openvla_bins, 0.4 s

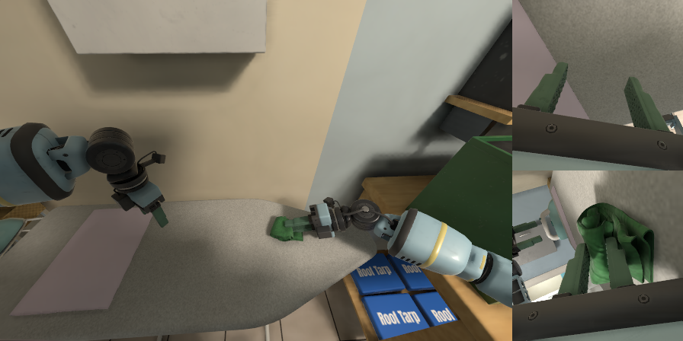R 106 175 534, -92 25 31, 38 73 57, 20. L -275 121 459, 0 77 64, 85 34 -40, 66. Base. Head 2 40. Camera 1392, 0 -76 -65

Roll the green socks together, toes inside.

143 123 122 128 127 128 51 128 128 128 128 128 128 153 128 128 128 128 128
